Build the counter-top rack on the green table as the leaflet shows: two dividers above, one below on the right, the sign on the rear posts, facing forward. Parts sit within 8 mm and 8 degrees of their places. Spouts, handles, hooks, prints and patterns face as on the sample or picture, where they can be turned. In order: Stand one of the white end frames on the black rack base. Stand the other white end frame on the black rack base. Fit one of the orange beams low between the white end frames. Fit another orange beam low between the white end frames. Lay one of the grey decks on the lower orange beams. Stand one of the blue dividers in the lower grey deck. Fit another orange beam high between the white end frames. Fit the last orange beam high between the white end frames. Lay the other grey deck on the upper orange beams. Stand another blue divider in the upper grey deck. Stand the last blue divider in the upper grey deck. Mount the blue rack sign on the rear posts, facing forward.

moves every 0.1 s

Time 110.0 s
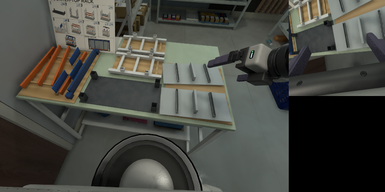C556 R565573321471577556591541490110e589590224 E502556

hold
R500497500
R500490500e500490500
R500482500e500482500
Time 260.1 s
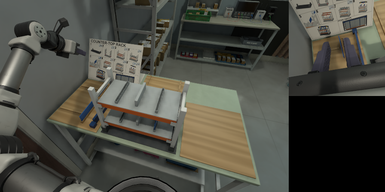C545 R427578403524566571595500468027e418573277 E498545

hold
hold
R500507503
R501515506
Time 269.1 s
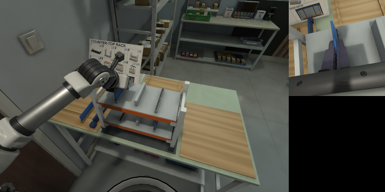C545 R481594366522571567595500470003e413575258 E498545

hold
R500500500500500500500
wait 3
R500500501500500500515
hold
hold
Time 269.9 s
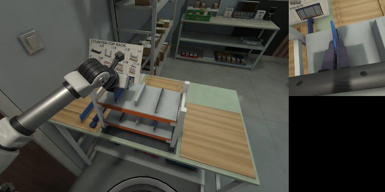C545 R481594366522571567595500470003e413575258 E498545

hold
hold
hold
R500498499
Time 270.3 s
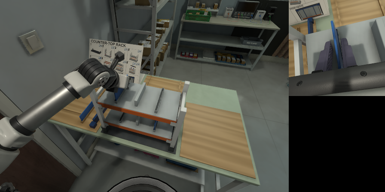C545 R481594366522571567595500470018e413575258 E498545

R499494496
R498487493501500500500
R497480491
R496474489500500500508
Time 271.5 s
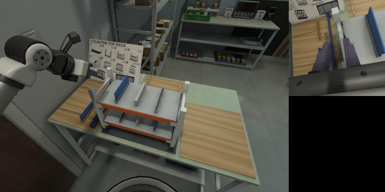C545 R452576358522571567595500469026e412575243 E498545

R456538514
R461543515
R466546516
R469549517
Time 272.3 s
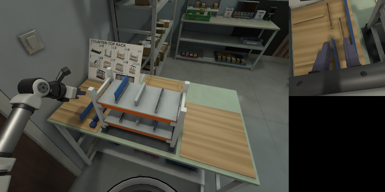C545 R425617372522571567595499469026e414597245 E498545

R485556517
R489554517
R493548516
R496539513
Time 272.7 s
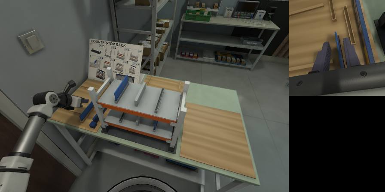C545 R421638379522571567595499469026e417607250 E498545

R499527509
R500516505
hold
R501501501
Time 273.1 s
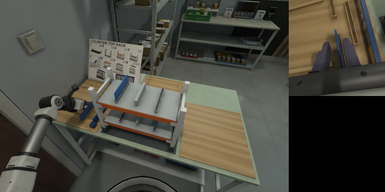C545 R421644381522571567595500469026e419610252 E498545

hold
hold
R500506503
R501513506501499501500
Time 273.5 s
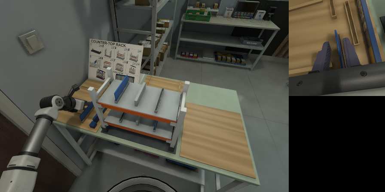C545 R421644381522571567595500469026e419610252 E498545

R502521509
R502523509
R502521508
R502516506
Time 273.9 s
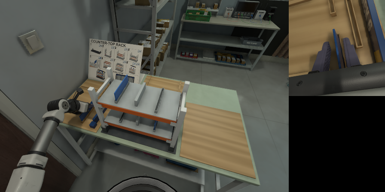C545 R422653385521571568595501470026e421614255 E498545

R501511505
R501507503
hold
R500501500
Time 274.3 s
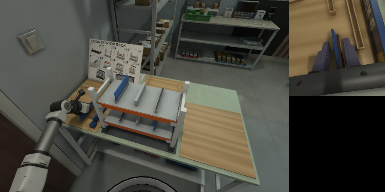C545 R423656386521571568595501470026e422615257 E498545

hold
R500500500500500500474
hold
R500500500
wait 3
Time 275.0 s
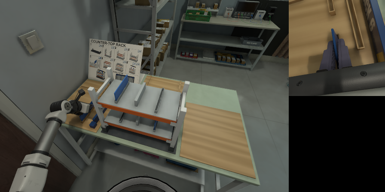C545 R423656386521571568595501470004e422615257 E498545

hold
hold
R500497500
R500492500
R500486500
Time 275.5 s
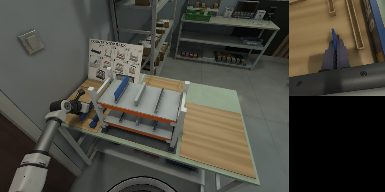C545 R423655386521571568595501470003e421615256 E498545

R500481500
R500473500
R501462499
R503452498
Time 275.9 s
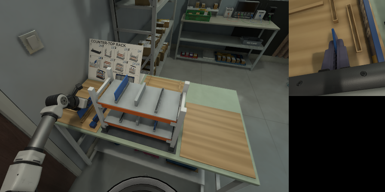C545 R423644386520571568595501470003e419610256 E498545

R505445497
R508443497
R510443496
R514444495499501499500
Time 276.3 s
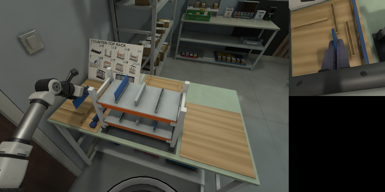C545 R425624385520571568595501470003e415598256 E498545

R516445493e495475503
R520446492e496476503
R523447492e496473500
R526449491e497471502
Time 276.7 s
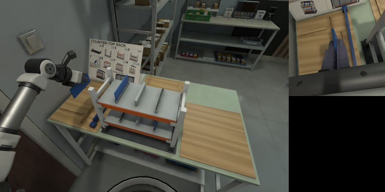C545 R433599382521571567595500470003e413587257 E498545

R529451490e498472502
R534455489
R538459488
R542465488
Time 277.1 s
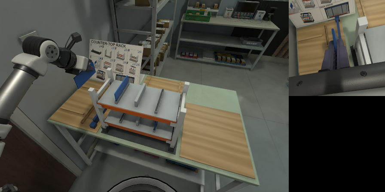C545 R446581377521571567595500470003e413577258 E498545

R544471487
R548479486
R552486486
R555493486
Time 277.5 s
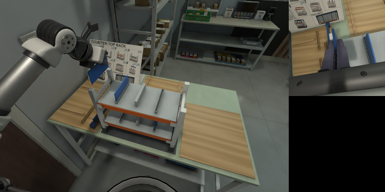C545 R462572372521571567595500470003e413568260 E498545

R556500486
R556506486
R556511485
R554515486
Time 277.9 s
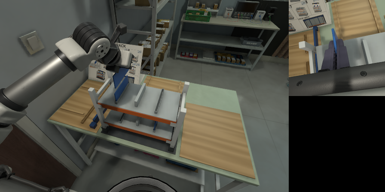C545 R485573367521571567595500470003e415562266 E498545

R554518486
R553520486
R552523486
R547523487
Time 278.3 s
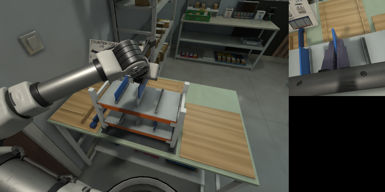C545 R509581360521571567595500470003e420557276 E498545

R540523489
R530520492500500500500
R518515495
R509509497
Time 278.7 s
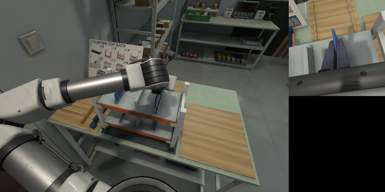C545 R522589356521571567595500470003e425555287 E498545

hold
hold
hold
R500501501
R500503501
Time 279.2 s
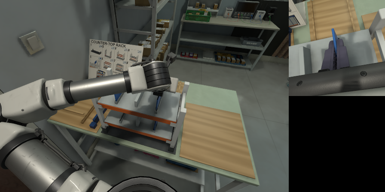C545 R523590356521571567595500470003e425555287 E498545

R500504501
R500505500
R500505500
R500505500
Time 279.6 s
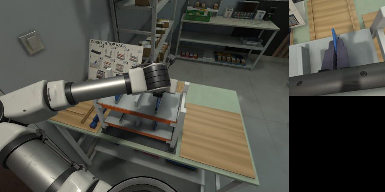C545 R523592356521571567595500470003e425556288 E498545

R500505500
R500505500
R499505500
R499505500
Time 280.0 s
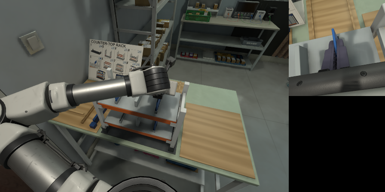C545 R523594356521571567595500470003e425557288 E498545

R500505500
R500504500
R500503500
hold
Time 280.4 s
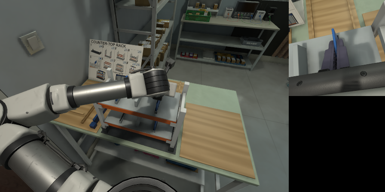C545 R523596357521570568595500470003e425558288 E498545

hold
R500500500500500500500
hold
hold
hold
R500500501500500500515
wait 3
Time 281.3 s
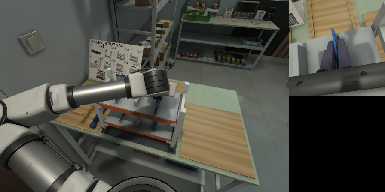C545 R523595357521570568595500470014e425558288 E498545

hold
hold
R500498499
R499494496
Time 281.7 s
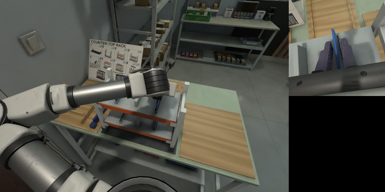C545 R523595357521570568595500470018e425558288 E498545

R498488494
R497482492
R496477491500500500510
R495472489
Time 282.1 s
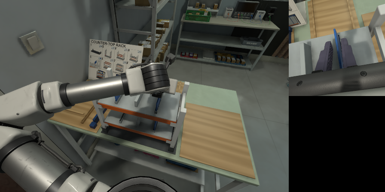C545 R522589354521570568595500470018e424555285 E498545

R490468489
R478463491499500500500
R466464495498500499500
R455471501498501498500
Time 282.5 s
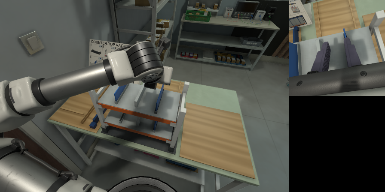C545 R516576350521571567595500470028e420553275 E498545

R448482506498501498500
R445492511498501498500
R445500513498501498500
R446506516498501498500
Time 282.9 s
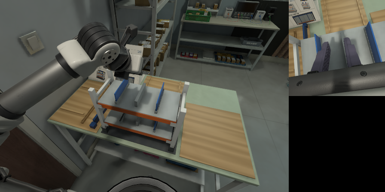C545 R492570354525572564595495468028e414564262 E498545

R447511518497500499500
R449515520497500499500
R450518521498500499500
R451522523498500498500
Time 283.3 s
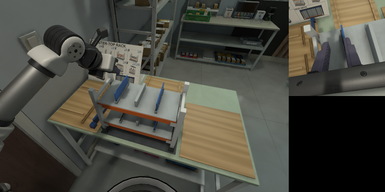C545 R471576361527574562594492468028e413574257 E498545

R454525524498500498500
R458528526498501499500
R461531527498501499500
R465535528
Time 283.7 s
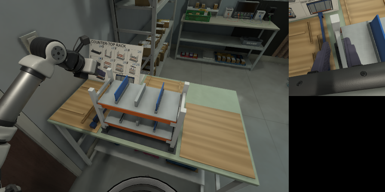C545 R454587372530575559594489467028e413582259 E498545

R470539528499500499500
R477543529
R483546528499500500500
R489549527
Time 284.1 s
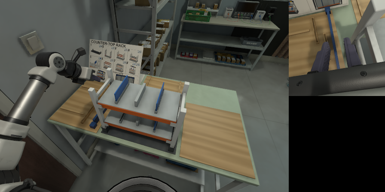C545 R444604383531576557593487466028e415590265 E498545

R494551525499499500500
R499552524
R503553523
R506553521
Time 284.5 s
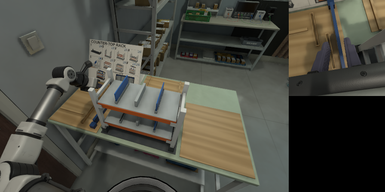C545 R443625393531576557593486467028e419599271 E498545

R508550518
R508544515500500500500
R508536512
R506525508
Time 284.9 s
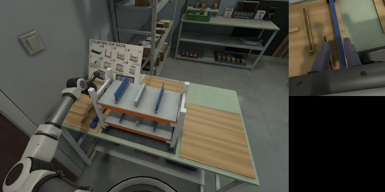C545 R446644399531576556593486467028e423607276 E498545

R504515504
hold
hold
hold
hold
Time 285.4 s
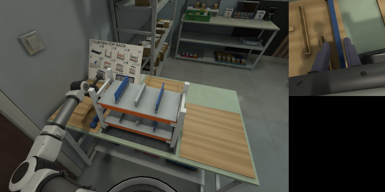C545 R447648400531576556593486467028e424608277 E498545

R501506503500500499500
R503514505
R505522507e509514506
R506524507501500500500e509514505
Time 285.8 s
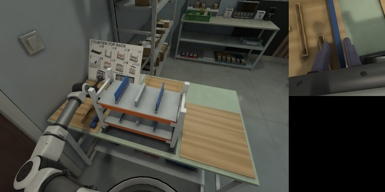C545 R448651402532576556593485467028e426611278 E498545

R506522506e508512506
R504516505
R503511504
R501507502
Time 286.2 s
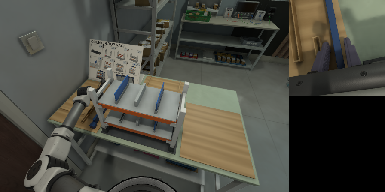C545 R450660404532576557593486467028e429615280 E498545

R501504501
hold
R500500500
R500500500500500500472
hold
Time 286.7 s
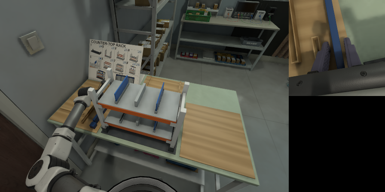C545 R450661404532576557593486467028e429615280 E498545

R500500500
hold
hold
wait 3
R500494500
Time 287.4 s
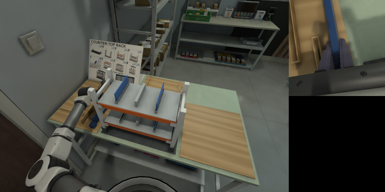C545 R450661404532576557593486467011e429615280 E498545

R499486500
R495471499
R491460498
R484451496499499500500
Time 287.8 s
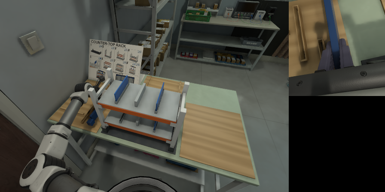C545 R448651404532576557593486467011e426610280 E498545

R480447495499498500500
R477446493498496500500
R478446492497494499500
R479446490496492499500
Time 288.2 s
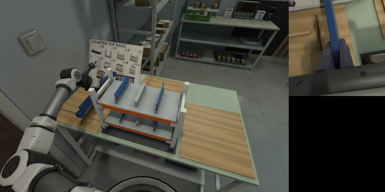C545 R441632402530577557594485471011e422599279 E498545

R481446489495490500500
R485445488495488500500
R490445487494486501500
R496447485494484501500
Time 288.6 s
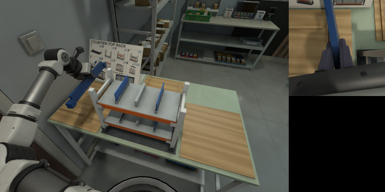C545 R433607397520581555598483489011e418584277 E498545

R501449484494482502500
R508454484494481502500
R514459485494481503500
R520466486495481504500e505467504
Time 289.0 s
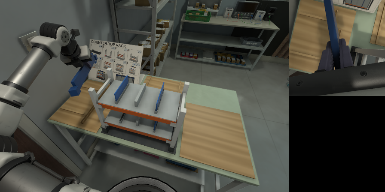C545 R435590391506585552598486513011e418567276 E498545

R523470487496481504500e507468505
R527474487497481504500e509469507
R529477487498480504500
R533481487498480505500
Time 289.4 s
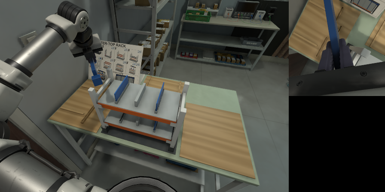C545 R446577385485588546590494543011e421554279 E498545

R535485488499480505500
R537488488499481505500
R539491489500481505500
R541493489501481505500
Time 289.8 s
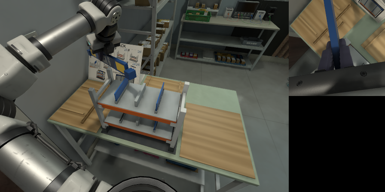C545 R461572380467586538576500566011e429543286 E498545

R543496490501480505500
R543499490502480505500
R544503491502481505500
R545508491503481505500
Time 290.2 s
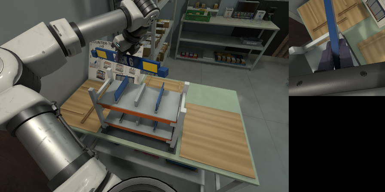C545 R478571376451582529555503584011e442534297 E498545

R545511492504481505500e536497534
R540517493504484504500
R533520495503487503500
R521519497502491501500
